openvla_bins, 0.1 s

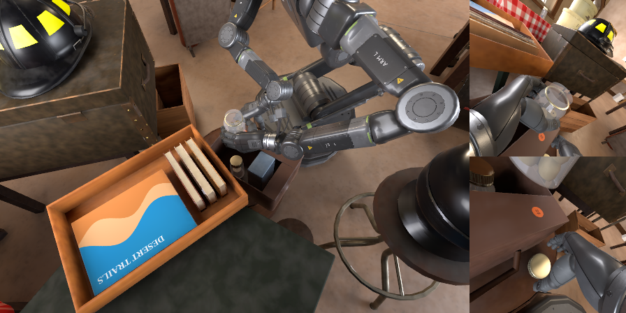R 65 -120 1008, 7 51 86, -99 -3 10, 87, tips 15 -4 124, 21 98 125, 4 98 125, -13 98 122, -28 97 106. L -1 -104 810, -40 -52 75, 89 -42 18, 63, tips 15 -7 124, 20 -85 125, 4 -86 125, -13 -86 122, -27 -87 110. Camera 1226, -7 -50 -86

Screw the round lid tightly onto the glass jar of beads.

128 130 132 128 127 128 206 128 129 128 128 127 128 128 127 128 128 127 128 128 127 129 128 128 128 128 128 128 129 128 128 128 128 128 128 128 128 128 128 128 128 128 128 128
